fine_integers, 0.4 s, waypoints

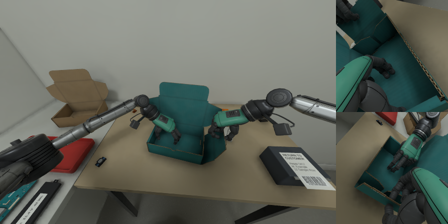R 467 -140 95, -1 7 -100, 16 98 7, 2, tips 18 29 110, 20 48 107, 6 45 63, -10 43 56, -22 42 51. L 500 65 17, 2 -1 -100, 14 99 0, 67, tips 15 -5 124, 24 -88 125, 6 -86 125, -10 -40 66, -22 -39 60. Base. Head 7 29. Camera 169 10 455, 77 11 -63, 12 -99 -2
46713,-13967,9473,-2501,-31177,-1055,242,1803,2883,11014,1968,4796,10705,636,4454,6261,-1038,4343,5566,-2188,4206,5064,49985,6454,1687,2186,31156,-98,6745,1460,-452,12424,2375,-8755,12527,637,-8639,12504,-954,-4049,6624,-2163,-3861,5963,0,0,0,1217,4975

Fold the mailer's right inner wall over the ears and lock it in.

46494,-14195,13510,-2367,-31316,-3461,2837,1584,1306,10823,1683,7507,10768,636,4355,6996,-1007,3976,6150,-2190,3978,5480,49865,6865,225,2213,31294,245,7019,1659,-507,12434,2374,-9066,12561,637,-9039,12704,-955,-4053,6638,-2147,-3860,5967,-4,2,-2,1217,4975
